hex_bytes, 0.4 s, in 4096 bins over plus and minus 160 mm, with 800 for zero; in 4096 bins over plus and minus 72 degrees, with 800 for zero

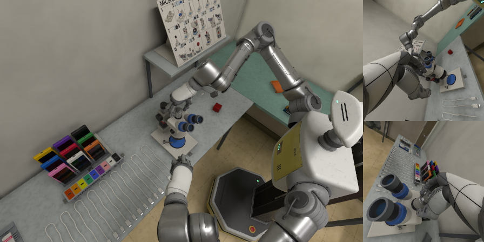R 35 681 507, -4 100 3, -92 -3 -39, 41, tips 14 22 134, 26 79 135, 7 79 135, -11 43 70. L 29 655 216, -21 84 51, -36 41 -84, 48, tips 13 -19 134, 25 -83 135, 7 -83 135, -11 -44 71. Base. Camera 995, 6 83 55, 100 -7 0

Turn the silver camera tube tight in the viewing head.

7FF80C7FF8018183469A580080080080080080080080080080080780D8018047FE8008008008AE800800800800800800800800800800800800800800800
